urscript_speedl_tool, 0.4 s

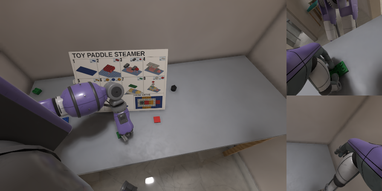R 381 15 204, 0 100 0, 50 0 87, 96, tips 15 -12 123, 21 106 124, 4 106 125, -13 107 122. L -89 612 214, 0 100 0, -40 0 92, 7, tips 18 -30 107, 18 -62 108, 7 -43 69, -10 -40 61. Base. Head 30 55. Camera 614, 0 82 57, 100 0 0

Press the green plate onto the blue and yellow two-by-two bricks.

speedl(in_tool([0.000, 0.000, 0.000, 0.00, 0.00, 0.00]), a=5) # right
rq_move(0) # right
set_thumb([0.000, 0.000, 0.000]) # right
set_index([0.000, 0.000, 0.000]) # right
set_middle([0.000, 0.000, 0.000]) # right
set_ring([0.000, 0.000, 0.000]) # right
speedl(in_tool([0.009, 0.004, -0.053, 0.00, 0.00, -0.13]), a=5) # left
rq_move(255) # left
set_thumb([0.000, 0.000, 0.000]) # left
set_index([0.000, 0.000, 0.000]) # left
set_middle([0.000, 0.000, -0.004]) # left
set_ring([0.000, -0.003, -0.004]) # left
set_base([0.000, 0.000, 0.000])
set_head([0.00, 0.00])
